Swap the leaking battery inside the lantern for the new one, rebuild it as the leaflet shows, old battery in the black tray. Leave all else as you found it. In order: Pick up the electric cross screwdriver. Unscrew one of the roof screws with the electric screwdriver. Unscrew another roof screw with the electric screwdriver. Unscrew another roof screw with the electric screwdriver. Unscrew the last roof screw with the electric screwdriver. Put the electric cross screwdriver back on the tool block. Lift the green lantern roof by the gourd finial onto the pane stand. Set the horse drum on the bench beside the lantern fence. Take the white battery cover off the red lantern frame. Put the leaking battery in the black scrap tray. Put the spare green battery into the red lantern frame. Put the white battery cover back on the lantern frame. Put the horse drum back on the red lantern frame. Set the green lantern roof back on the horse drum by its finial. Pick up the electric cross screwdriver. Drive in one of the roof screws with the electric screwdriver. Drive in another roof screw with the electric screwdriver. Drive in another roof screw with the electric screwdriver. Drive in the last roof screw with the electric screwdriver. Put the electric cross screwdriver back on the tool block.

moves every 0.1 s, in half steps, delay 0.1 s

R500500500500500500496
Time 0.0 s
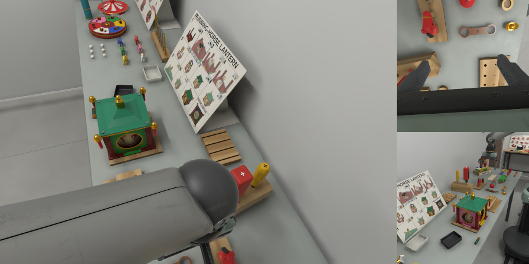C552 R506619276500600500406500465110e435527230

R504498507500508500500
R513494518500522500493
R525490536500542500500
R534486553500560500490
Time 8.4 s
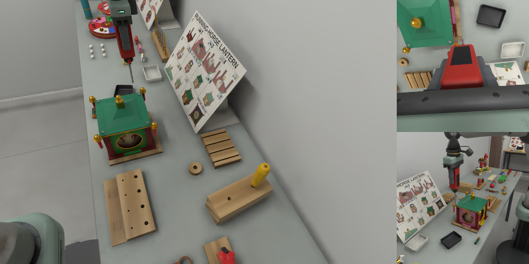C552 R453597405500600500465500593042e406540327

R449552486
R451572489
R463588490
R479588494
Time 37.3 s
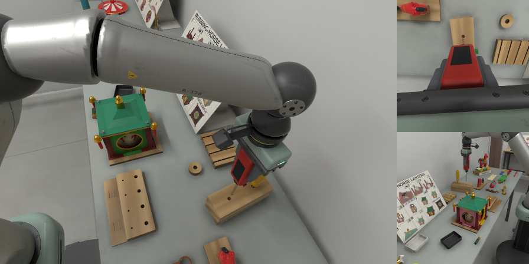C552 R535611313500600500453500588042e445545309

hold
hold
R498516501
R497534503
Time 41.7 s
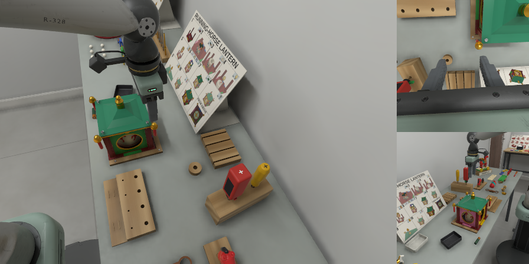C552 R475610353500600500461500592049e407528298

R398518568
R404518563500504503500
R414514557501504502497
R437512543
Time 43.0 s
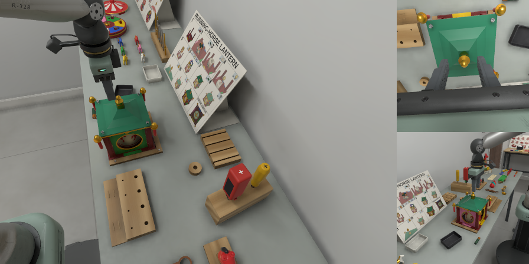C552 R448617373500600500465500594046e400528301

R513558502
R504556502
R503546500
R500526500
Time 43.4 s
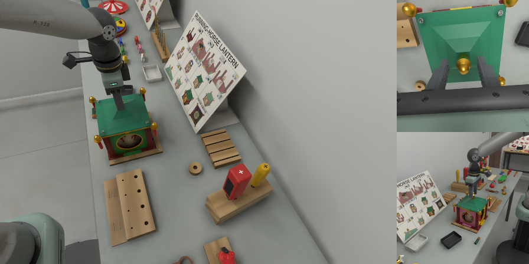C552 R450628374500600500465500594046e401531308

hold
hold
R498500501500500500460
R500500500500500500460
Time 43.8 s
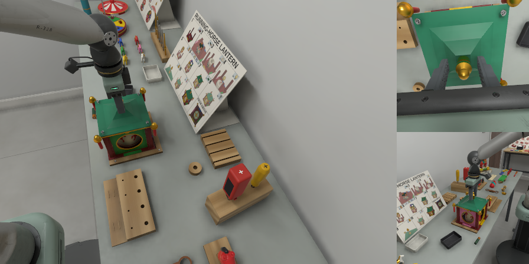C552 R450630374500600500465500594043e401531310

R500500500500500500472
hold
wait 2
R500492500
R500484500
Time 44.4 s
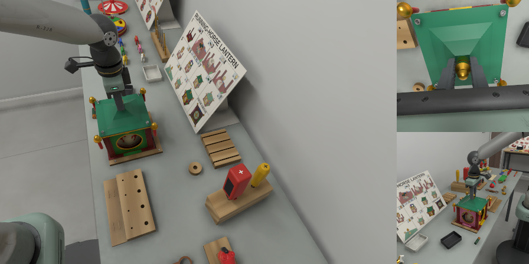C552 R450630374500600500465500594023e401531310

R500480500
R500484500
R500490500
R500494500
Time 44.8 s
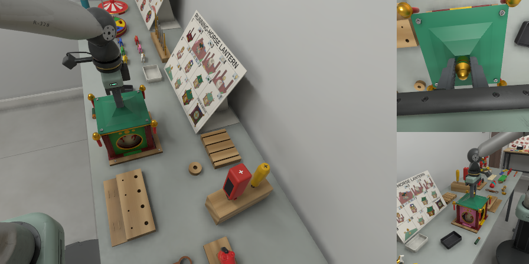C552 R450627374500600500465500594023e401531308

hold
hold
hold
R500482500
R502462499
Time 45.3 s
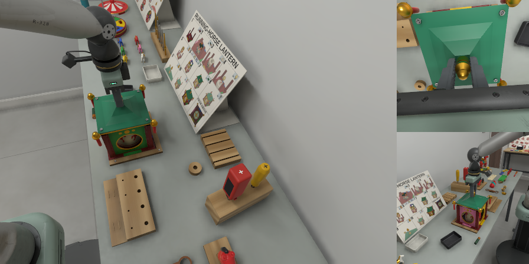C552 R450626374500600500465500594023e401530308

R510444497
R522440492
R545456483
R567480474
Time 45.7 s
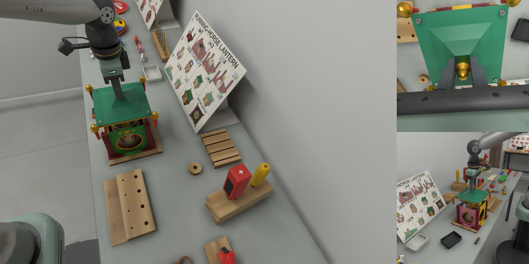C552 R452616373500600500465500594023e401529304

R588496471
R599498466
R606498461
R606500461
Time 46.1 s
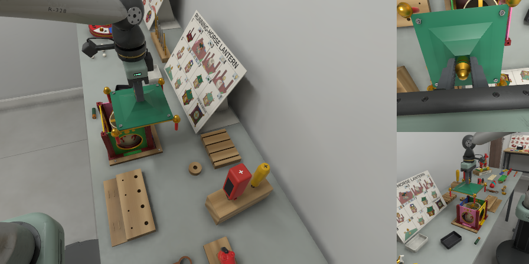C552 R471613367500600500465500594023e407531308

R606500461
R605502464
R606508468
R607520475
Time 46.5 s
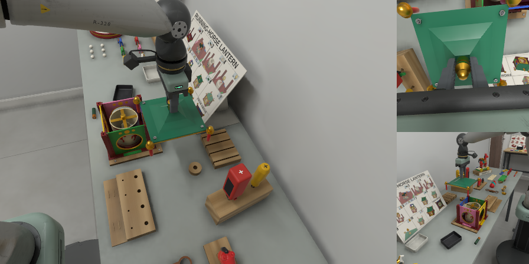C552 R494613358500600500465500594023e417536315

R603534489
R598548501
R588564515
R580572524
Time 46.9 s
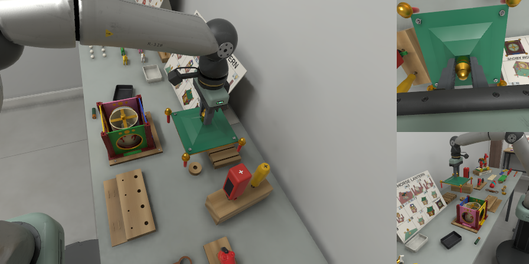C552 R517621355500600500465500594023e434546323

R573576530
R561578532
R534574531
R510566528
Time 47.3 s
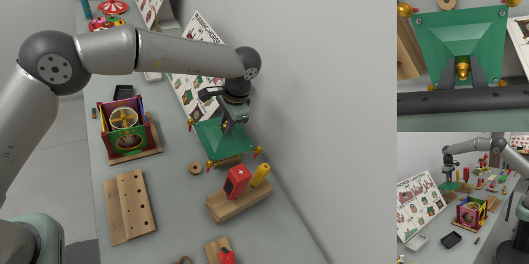C552 R533637361500600500465500594023e450563330

R497556521
R494550515
R496540508
R500534503e502516512
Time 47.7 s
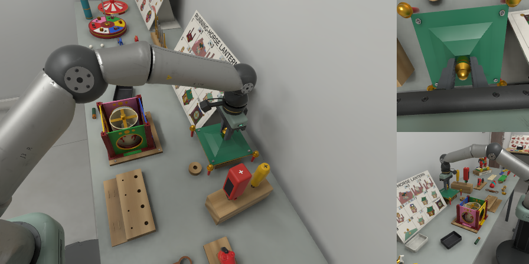C552 R534651365500600500465500594023e452569333

R500528500e501512510
R498524501e501510507
R497514500
hold
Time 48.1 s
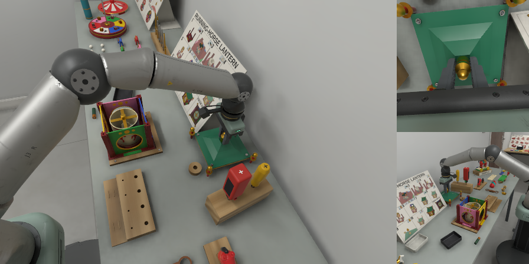C552 R534657366500600500465500594023e453572335

hold
hold
R500500500500500500518
hold
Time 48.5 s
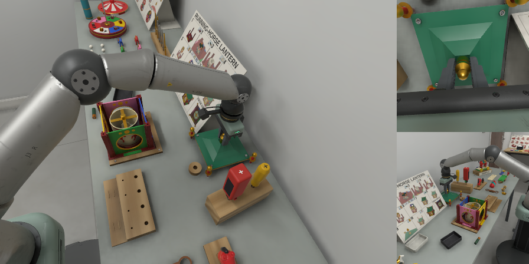C552 R534658366500600500465500594023e453572335

hold
hold
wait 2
R500482500
R500458500
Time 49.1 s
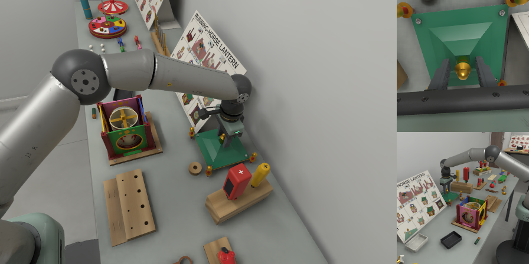C552 R534658366500600500465500594041e453572335

R498430501
R493410501
R470402502
R443408504500500500497
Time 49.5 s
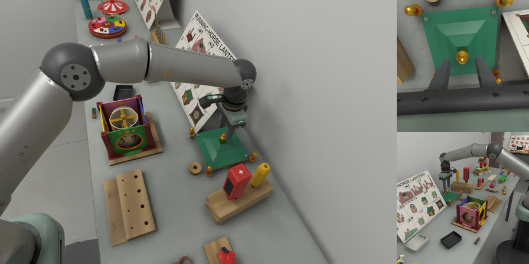C552 R533644366500600500465500594041e451567333

R414436507
R394468508
R383490510
R381502508
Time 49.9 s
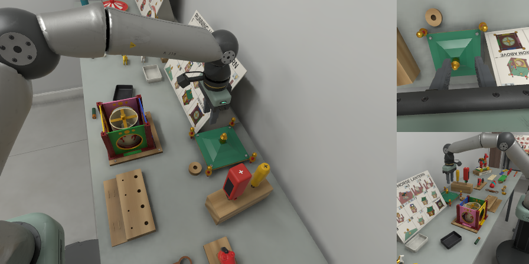C552 R516630367501600500465500594038e435552330

R381506508
R381506511
R381506511
R381508508498500501497
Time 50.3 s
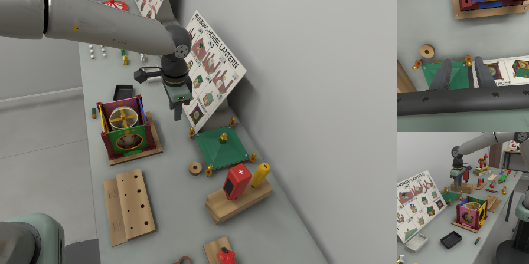C552 R489630369501600500465500594038e417541324

R381506508
R383506510
R391506511
R404504508
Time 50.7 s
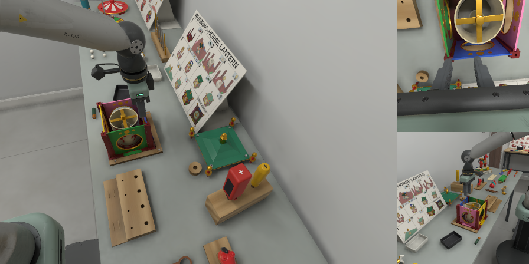C552 R463632371501600500465500594035e404534315

R429504505
R456502503
R479502502
hold
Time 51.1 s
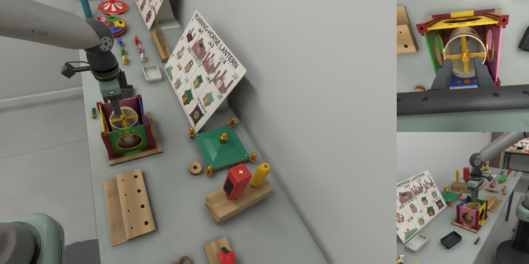C552 R447633373501600500465500594035e399531309

hold
hold
hold
R511510504e499504517
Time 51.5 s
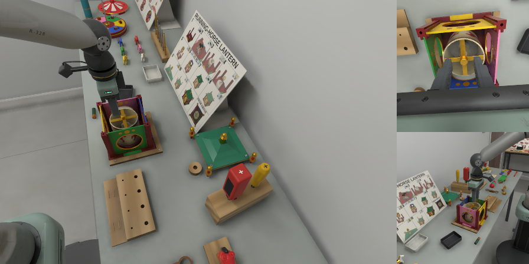C552 R446633373500600500465500594035e399531309

R522520508e502510530
R521536509e506514535
R514544504e506516532
R507542502e503512526
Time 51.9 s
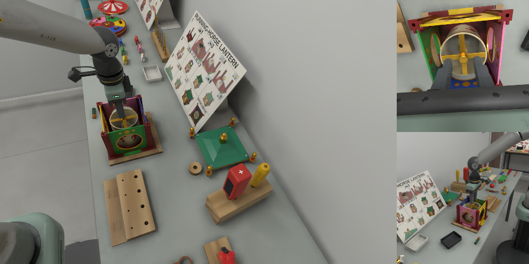C552 R450639374500600500465500594035e400533314

R501532502e503508519
R500516500e501504507
Re498502501
R500500500
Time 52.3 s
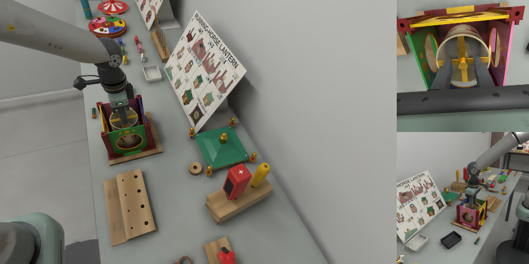C552 R450644374500600500465500594035e400535318

R498500501501500502466
R500500500
R502500499500500500500
R500500500
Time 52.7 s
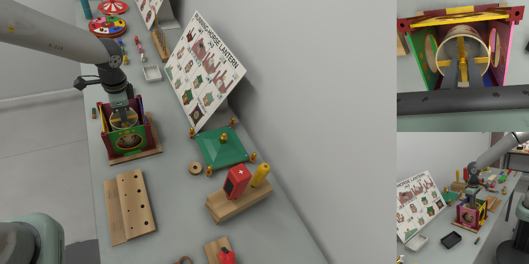C552 R450644374500600500465500594014e400535318

hold
hold
R500478500
R500454500
R500424500
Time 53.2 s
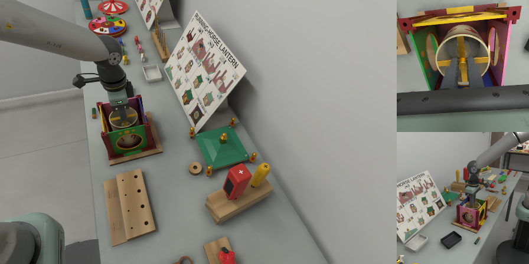C552 R450641374500600500465500594014e400535317

R500402500
R502386499
R503380495
R513384478
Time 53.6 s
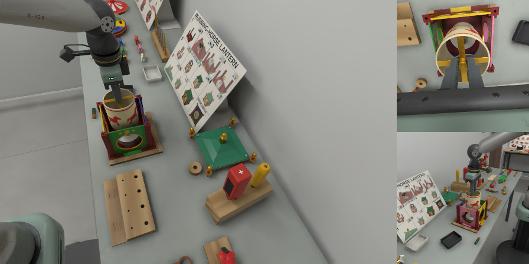C552 R451619374500600500465500594014e399530307

R529400457
R547442429
R560488407
R567520399
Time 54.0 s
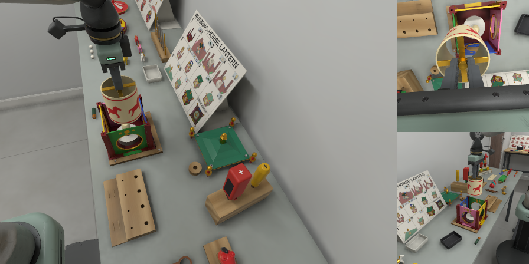C552 R458602362500600500465500594014e401527295

R569538405
R569560424
R567580446
R562596477
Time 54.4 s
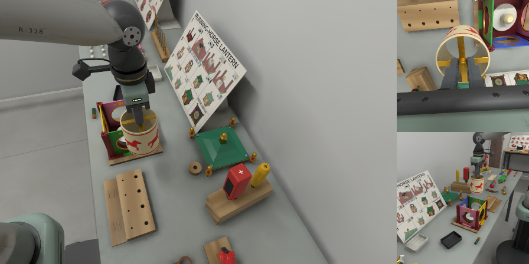C552 R473612343499600500465500594014e404526290

R555606500
R546606511
R534596513
R518572509
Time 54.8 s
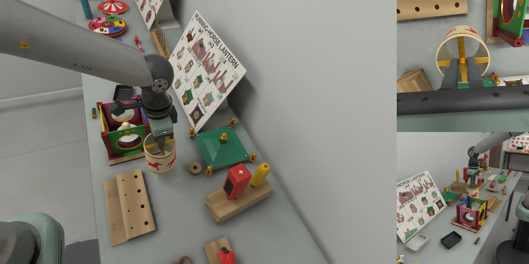C552 R484635343499600500465500594014e411532309

R504548505
R498536501
R501532502
R501520502
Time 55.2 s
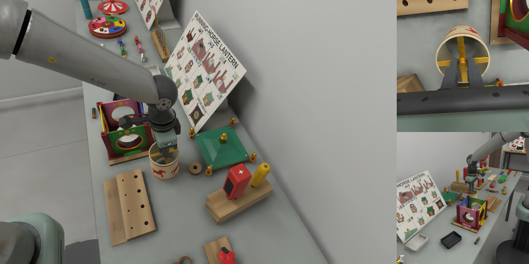C552 R486646343500600500465500594014e416536316

hold
hold
R500500500500500500518
hold
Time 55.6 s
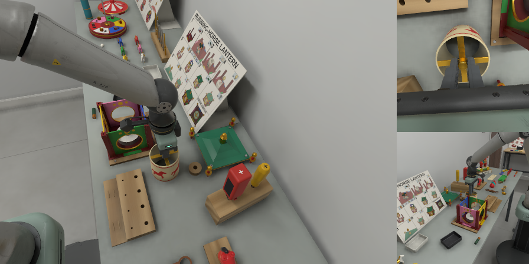C552 R486647344500600500465500594014e417537318

hold
hold
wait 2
R498480501
R494458505500500500508
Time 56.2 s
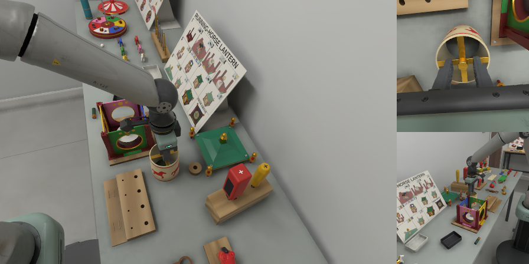C552 R486647344500600500465500594032e417537318

R477440517
R457434533500500500518
R430454551
R411482565500500500515
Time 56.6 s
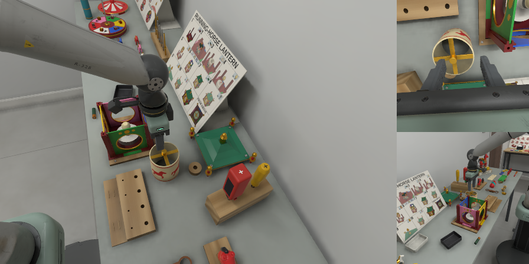C552 R479634349500600500466500594056e411533311

R402500573
R403502571500500500513
R409504566
R418504558498498501505
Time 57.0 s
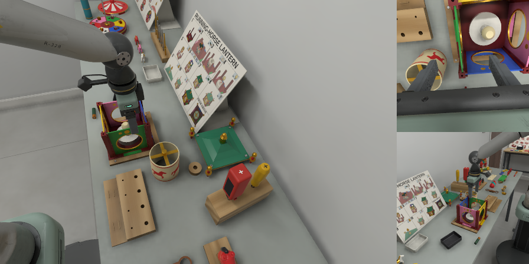C552 R458633364500600500465500594083e402531309

R440504543
R462502529501500502500e482504510
R480500514
hold
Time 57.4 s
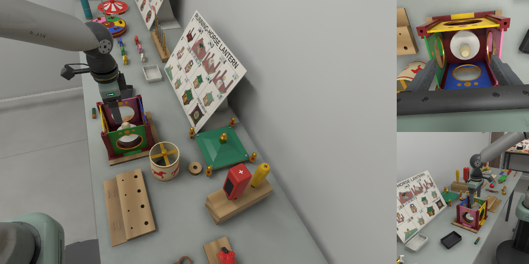C552 R446634373500600500465500594088e397532311

hold
hold
hold
R512508505
R523518509
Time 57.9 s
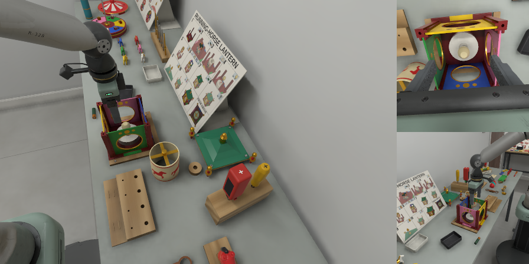C552 R446634373500600500465500594088e397532311

R522534508
R511546504
R504564502
R500578500
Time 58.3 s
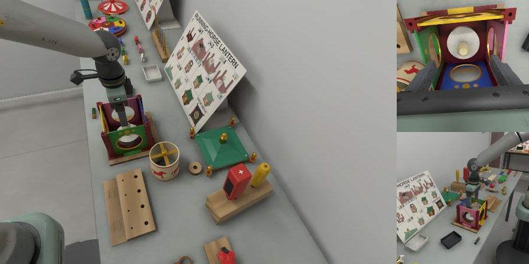C552 R450641374499600500465500594088e398535318

R500584500
R500582500
R500574500
R500566500
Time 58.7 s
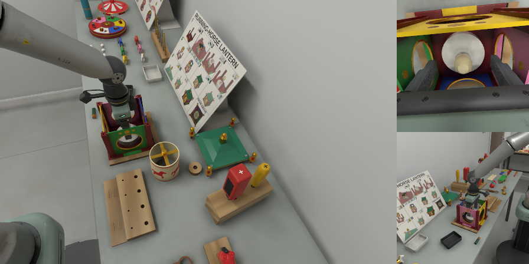C552 R450659374500600500465500594088e400541328

R500548500
R500530500
R500512500
R500504500
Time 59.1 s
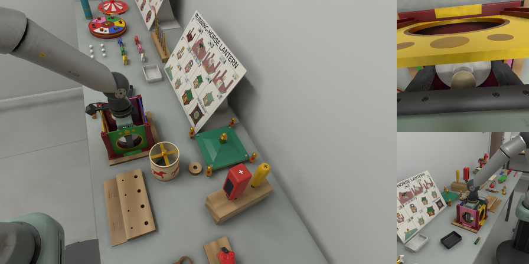C552 R450670374500600500465500594088e403545334

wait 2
R500504500500500500460
R500504500500500500460
R500504500500500500460
R502504499500500500490
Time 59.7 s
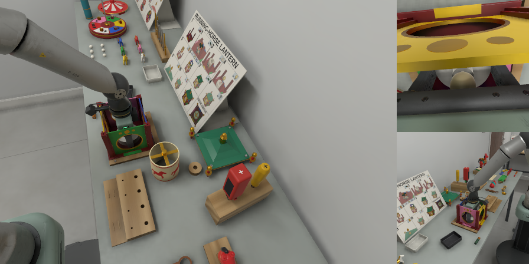C552 R450670374500600500465500594081e403545334

R502504499500500500490
R502504499500500500490
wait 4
R502504499500500497500
R500504500502500496500
R500504500502500493500
R500504500502500493500
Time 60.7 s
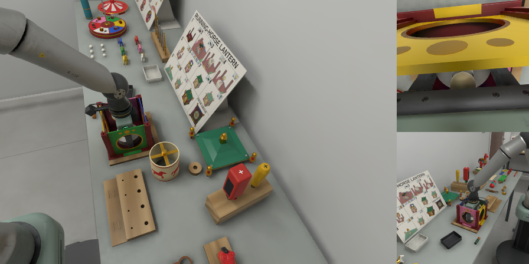C552 R450670374501600500465500594081e402545334

R499502498502500493500
R499504498502500493500
hold
R500504500502500496500
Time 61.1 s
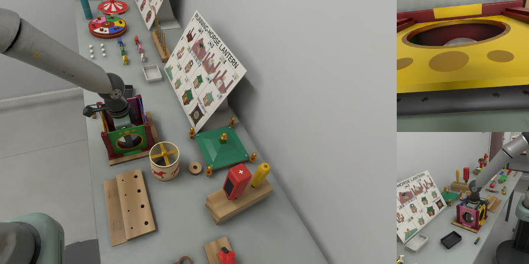C552 R450670374505600502465500594081e400544333

hold
hold
hold
R500494500498500504500
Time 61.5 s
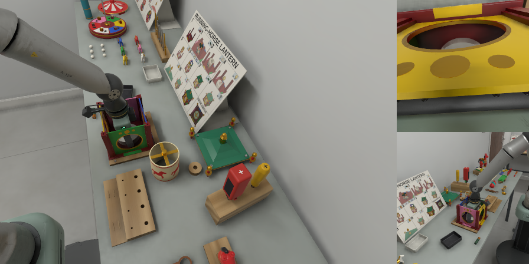C552 R450670374507600503465500594081e400544333

R500484500496500508500
R499476498496500508500
R502472499498500507500
R502464499498500504500
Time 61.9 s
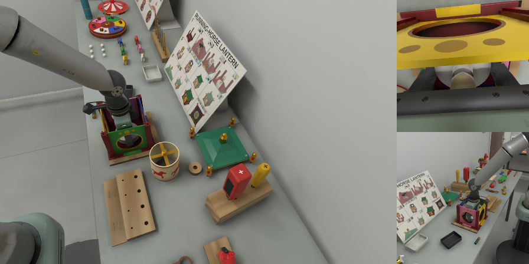C552 R450667374502600501465500594081e401543332

R500452500
R498424501
R500400500
R500384500
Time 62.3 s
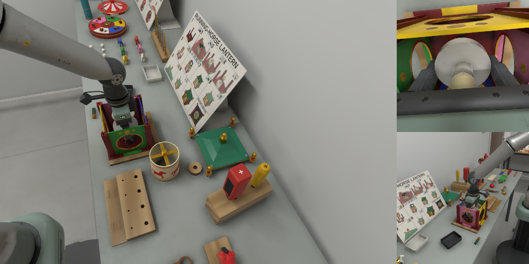C552 R450655374500600500465500594081e400539325

R504378505
R517384520498500501500
R532404541
R550456568
